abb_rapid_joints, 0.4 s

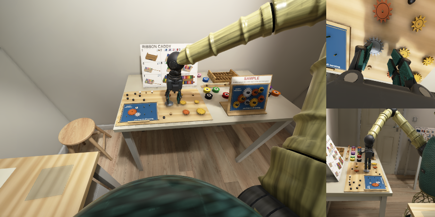R joints 141 34 36 118 -58 -58 61, 641 -174 855, -1 0 -100, -13 -99 0, 52. Torso joints 448. Camera 131 -16 1300, 70 -13 -70, -19 -98 0
MoveAbsJ [141.1,33.9,35.7,117.7,-57.5,-58.4,61.2], vmax, fine, tool0;
g_MoveTo 52.4;
Set_torso [448.2];

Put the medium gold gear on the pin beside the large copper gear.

MoveAbsJ [143.2,39.6,31.9,117.9,-59.7,-60.3,55.8], vmax, fine, tool0;
